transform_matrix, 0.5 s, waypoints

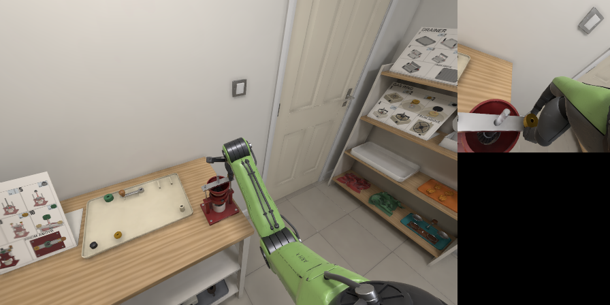R 612 -300 1051, -1 0 -100, 89 -45 0, 14, tips 16 26 124, 15 65 125, 7 45 69, -10 42 61. Base. Camera 127 -40 1581, 71 -36 -61, -46 -89 0
matrix: 0.454 0.891 -0.005 0.612 0.891 -0.454 -0.003 -0.300 -0.005 -0.003 -1.000 1.051; gripper: 0.014; thumb: 0.016 0.026 0.124; index: 0.015 0.065 0.125; middle: 0.007 0.045 0.069; ring: -0.010 0.042 0.061
base: 0.000 0.000 0.000

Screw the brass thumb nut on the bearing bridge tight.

matrix: 0.455 0.891 -0.005 0.612 0.891 -0.455 -0.002 -0.300 -0.005 -0.004 -1.000 1.052; gripper: 0.005; thumb: -0.001 0.033 0.124; index: 0.031 0.059 0.126
